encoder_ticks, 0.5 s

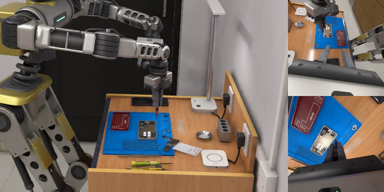R joints 86 -2 -107 64 -86 73 -85, 473 56 91, 0 0 -100, 47 88 0, 11. L joints 34 75 -44 105 -53 67 -78, 380 235 184, 0 -80 -60, -100 0 0, 40. Torso joints 390. Base. Camera 797 -1607 825, -20 90 -38, 97 23 3
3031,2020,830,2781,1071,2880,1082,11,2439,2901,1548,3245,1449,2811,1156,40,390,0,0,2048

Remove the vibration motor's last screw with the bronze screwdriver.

3031,2006,826,2746,1082,2880,1723,0,2439,2901,1548,3245,1449,2811,1156,40,390,0,0,2048
